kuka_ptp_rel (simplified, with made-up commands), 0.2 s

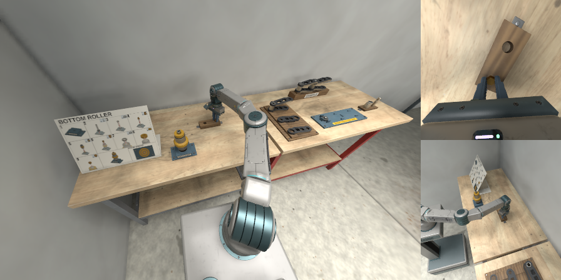R joints 31 83 79 52 103 -86 -104, 744 -80 42, -1 1 -100, 84 55 0, 18. Torso joints 540. Base. Camera 0 132 699, 64 -15 -75, -23 -97 0

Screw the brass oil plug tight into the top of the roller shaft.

PTP_REL {A1 -0.01, A2 -0.06, A3 0.02, A4 -0.03, A5 0.03, A6 -0.06, A7 -0.02}
GRIP(0.0)
